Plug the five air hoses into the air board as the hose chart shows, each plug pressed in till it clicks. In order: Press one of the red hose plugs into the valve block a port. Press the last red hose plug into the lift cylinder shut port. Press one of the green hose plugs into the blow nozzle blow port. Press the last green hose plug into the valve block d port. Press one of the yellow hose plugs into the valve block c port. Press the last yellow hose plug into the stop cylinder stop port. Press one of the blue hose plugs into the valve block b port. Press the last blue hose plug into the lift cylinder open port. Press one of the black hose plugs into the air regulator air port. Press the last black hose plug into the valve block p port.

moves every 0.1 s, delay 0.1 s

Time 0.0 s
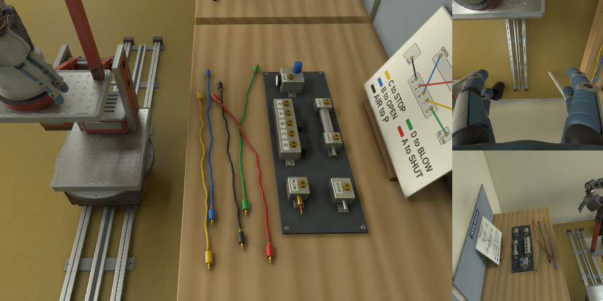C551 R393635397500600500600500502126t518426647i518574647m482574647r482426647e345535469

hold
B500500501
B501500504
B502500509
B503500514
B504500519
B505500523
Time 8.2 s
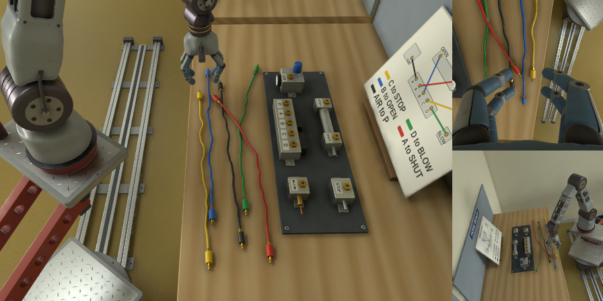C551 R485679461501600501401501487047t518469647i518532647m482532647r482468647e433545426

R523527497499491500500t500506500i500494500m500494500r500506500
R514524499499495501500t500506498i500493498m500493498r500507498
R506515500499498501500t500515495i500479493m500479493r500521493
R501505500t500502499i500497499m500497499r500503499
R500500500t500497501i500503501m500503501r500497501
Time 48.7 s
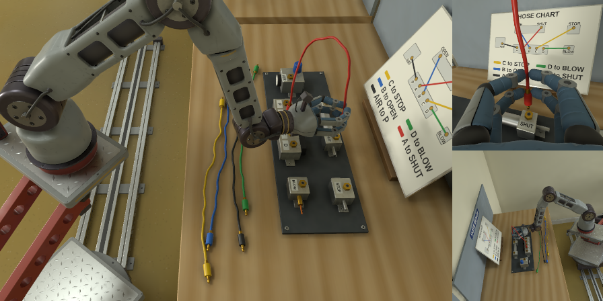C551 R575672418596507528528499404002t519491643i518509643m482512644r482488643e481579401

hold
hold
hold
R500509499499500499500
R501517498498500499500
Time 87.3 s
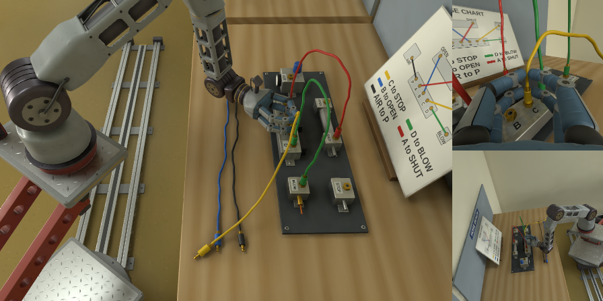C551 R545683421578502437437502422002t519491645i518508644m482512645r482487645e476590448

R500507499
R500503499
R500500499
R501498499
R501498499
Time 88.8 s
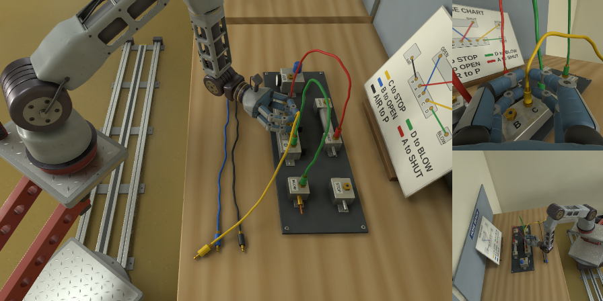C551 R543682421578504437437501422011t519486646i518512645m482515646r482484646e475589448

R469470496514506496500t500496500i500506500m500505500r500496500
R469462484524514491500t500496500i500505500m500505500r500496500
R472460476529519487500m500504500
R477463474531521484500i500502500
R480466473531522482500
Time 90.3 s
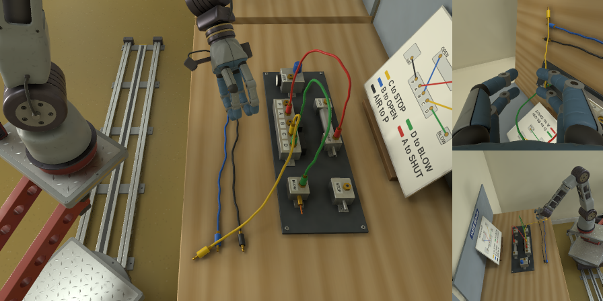C551 R507639386528566430488575565030t519477647i518523647m482523647r482477647e421538410

R482506469521532484500
R484513470520533486500
R485518472519534487500
R488524474518535488500
R489527476517535488500
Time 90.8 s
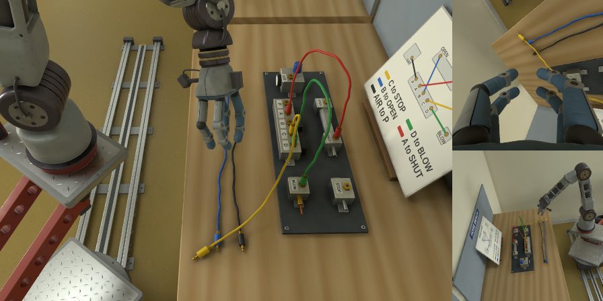C551 R498645371510584447552541575030t519477647i518523647m482523647r482477647e415536403

R490529477516536489500
R491529477515537490500
R493529476514537490500
R493528476513537490500
R492528476512538491500
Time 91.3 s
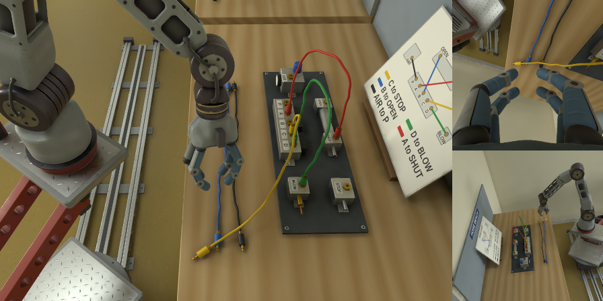C551 R493661359500596471596509528030t519477647i518523647m482523647r482477647e423538395

R493529476512539491500
R494530476511539492500
R494531475510539493500
R493533475509538494500
R493535476508536495500
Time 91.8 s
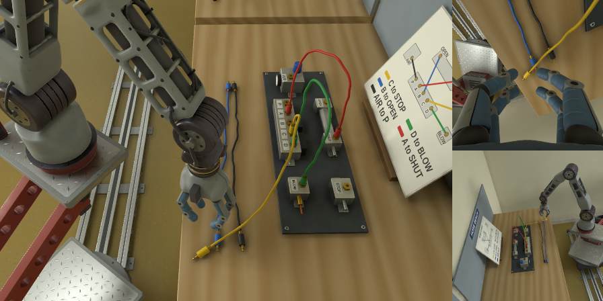C551 R489678346501600492589496455030t519477647i518523647m482523647r482477647e433543382

R495534482506527498500
R497530489504516501500
R499518495502507501500
R500506499
hold
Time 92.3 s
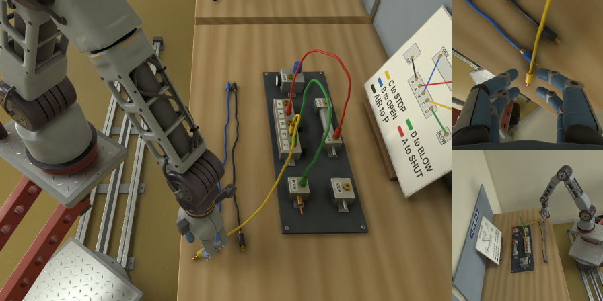C551 R487692339501600500568499426030t519477647i518523647m482523647r482477647e442551369

hold
hold
R502501500503504497500
R504502500507509493500
R505507500508511491500
R506512501506510491500
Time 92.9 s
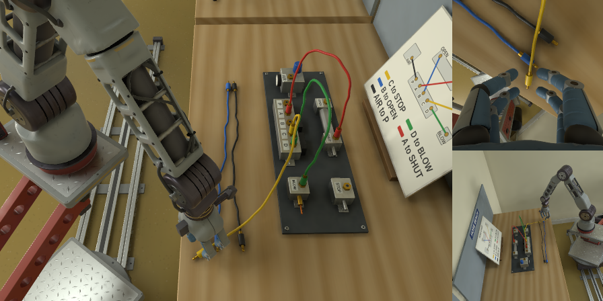C551 R488693339506600504563499422030t519477647i518523647m482523647r482477647e441552368

R505516501504506494500
R503516501502503497500t500501500i500499500m500499500r500501500
R502513501t500504499i500495499m500495499r500506499
R502509501t500502500i500499500m500499500r500502500
R501505501t500503499i500496499m500496499r500504499
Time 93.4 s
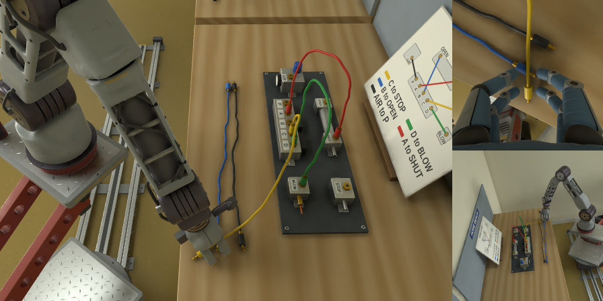C551 R491700340516598510554499416027t519478647i518522646m482522646r482478647e445555362

R501503500t500509497i500487496m500487496r500513496
Rt500511496i500484494m500484494r500515494
Rt500510497i500486495m500486495r500514495
Rt500510496i500488495m500487495r500513495
Rt500508497i500489496m500485494r500515494
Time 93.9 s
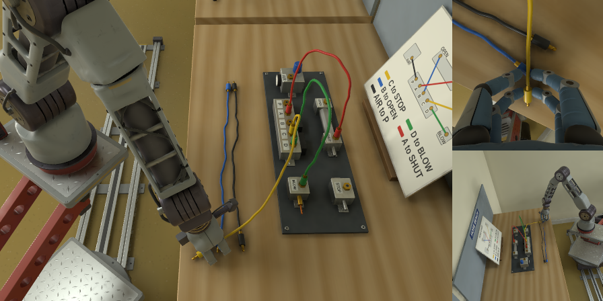C551 R491701340516598510554499416007t519487644i518510643m482514644r482486644e446556362

Rt500508498i500488496m500484494r500517494
Rt500508497i500488495m500483493r500518493
R500501501t500510496i500486494m500481492r500519491
Rt500511495i500484493m500479491r500521490
Rt500512495i500483492m500478490r500522489
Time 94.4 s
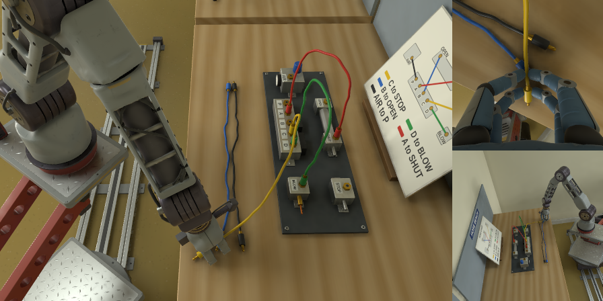C551 R491701340516598510554499416003t519490644i518509643m482513645r482487645e446556362

Rt500513494i500482491m500476489r500524489
Rt500514494i500480490m500475488r500525488
Rt500515493i500479489m500474487r500526487
R500499501i500478489m500473486r500527486
R501485502499500498500t500516492i500476487m500472485r500529485
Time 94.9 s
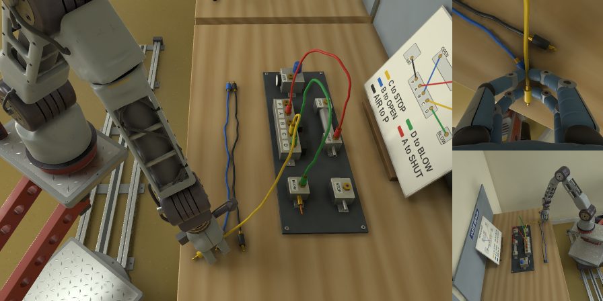C551 R491701340516598510554499416003t519490644i518509643m482513645r482487645e445556362

R505469503498500495500t500517491i500475486m500470484r500530484
R517459507503500491500t500518490i500474485m500469483r500531483
R530459513509500489500t500519490i500473484m500468482r500532482
R541465516513499488500t500520489i500472483m500467481r500533481
R548474518515498486500t500521489i500471482m500466480r500534480
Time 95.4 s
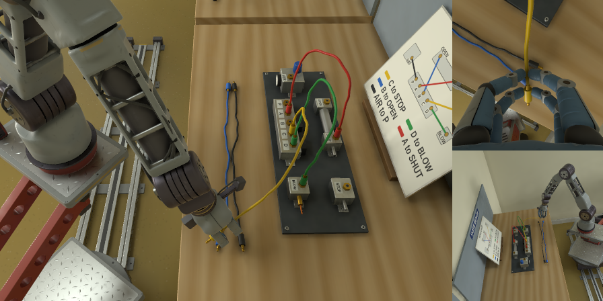C551 R501683345530594516554498416002t519490644i518509644m482513645r482487645e437549369

R551482518518497485500t500521488i500470481m500465479r500535479
R552487519519496484500t500522487i500469480m500464478r500536478
R553490519519497483500t500523487i500468479m500463477r500537477
R554491520519497481500t500523486i500467478m500462476r500538476
R554493520518497479500t500524486i500466478m500461475r500538475
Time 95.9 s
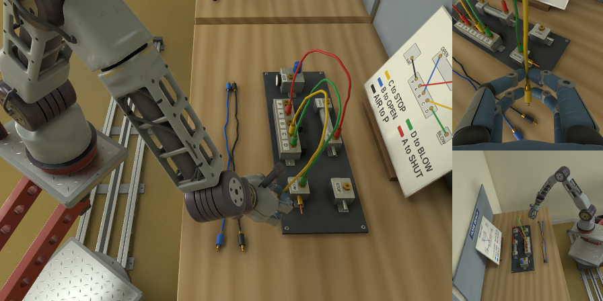C551 R530674356552572546559508420002t519491644i518509643m482513645r482488645e446556364

R554494520518498478500t500525485i500465477m500460474r500539474
R554495521517499477500i500464476m500460473r500540473
R553498522515500476500t500526484i500464474m500459472r500541472
R550502522513501476500t500527483i500463473m500458471r500542471
R545505521511501478500t500528482i500462472m500457470r500542469
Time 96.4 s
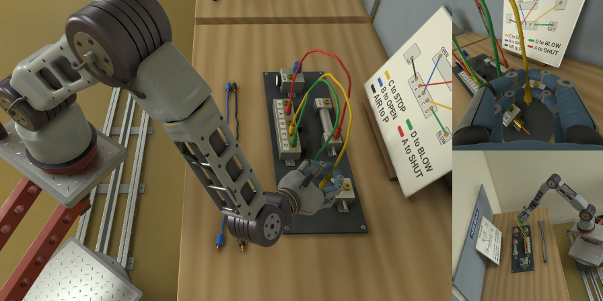C551 R559669368571529564565506424001t519491644i518508644m482513645r482488645e464573358

R536509518507500484500i500461471m500456469r500543469
R526513515504500491500t500529481i500461470m500456467r500544467
R513509509502500496500t500530480i500460469m500455466r500545466
R504504504i500459468m500454465r500545465
Rt500531479i500458467m500454464r500546464
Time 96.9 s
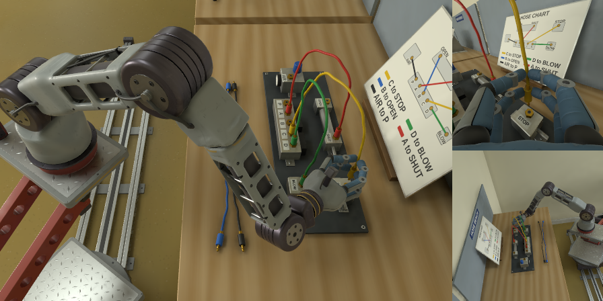C551 R574672376575508566566499425001t519491644i518508644m482513645r482488645e478590359

Rt500531478i500458465m500453463r500547463
hold
Rr500547462
hold
hold
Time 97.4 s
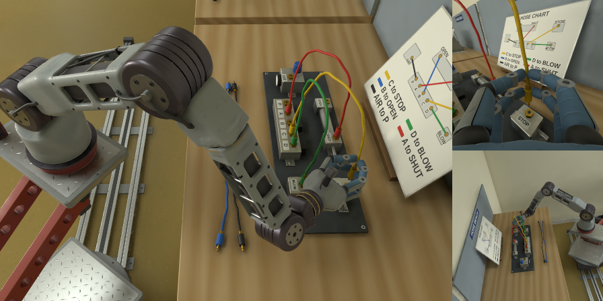C551 R574673376575508565566499425001t519491644i518508644m482513645r482488645e478590359

hold
R499508498502500498500
R499515496504500496500
R501515498
R502509501502500499500
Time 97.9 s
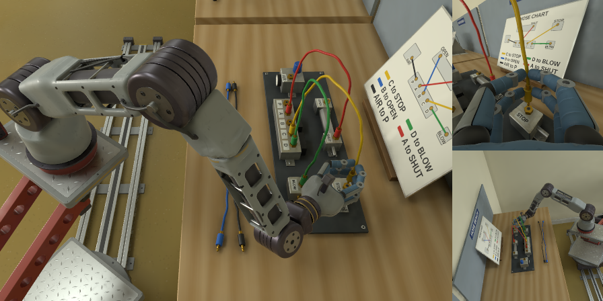C551 R574677375575504566566500425001t519491644i518508644m482513645r482488645e480594358

R502507503
R502508502
R501508501
R499508499
R499505499
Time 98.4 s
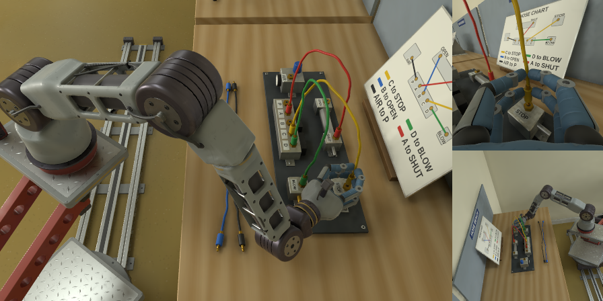C551 R574681375575502566566500425001t519491644i518508644m482513645r482488645e482599357

hold
hold
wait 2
R499505500
R499508499
R499511499
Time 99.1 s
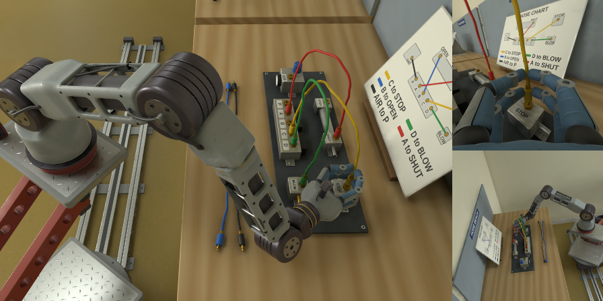C551 R574681375575502566566500425001t519491644i518508644m482513645r482488645e482600357

R500512500
R500511500
R499512500
R499512500
hold
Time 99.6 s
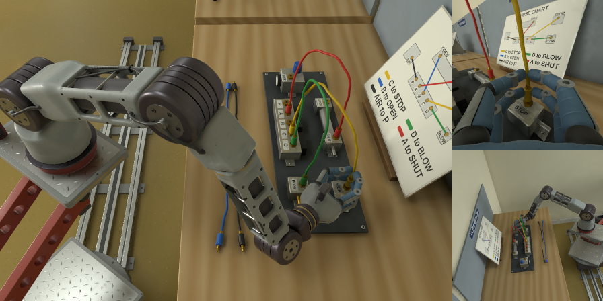C551 R574683375575501566566500425001t519491644i518508644m482512645r482488645e483602356

hold
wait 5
R499505500
R498499500
R499499499
R499499499m500452462
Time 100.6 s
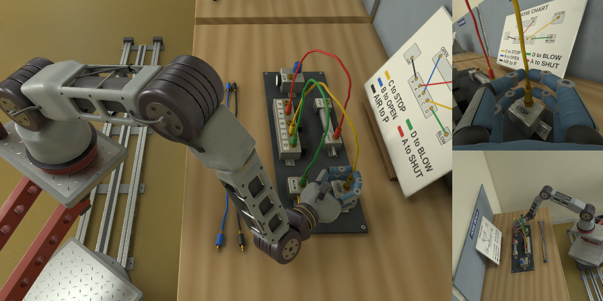C551 R574683375575502566566500425001t519491644i518508644m482513645r482489645e482601356

R499501499
R499503499
R499505499
R499507499
R499510499
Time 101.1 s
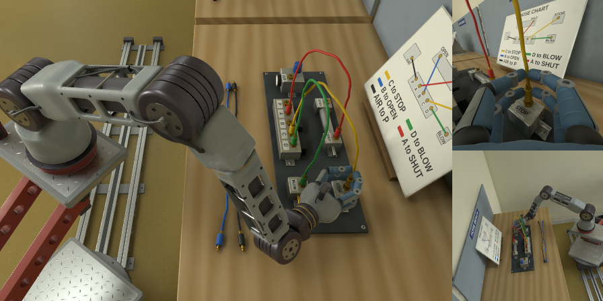C551 R574683375575502566566500425001t519491644i518508644m482513645r482488645e482601356

R499512499
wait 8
R499512500
R499513500
R499514500
hold
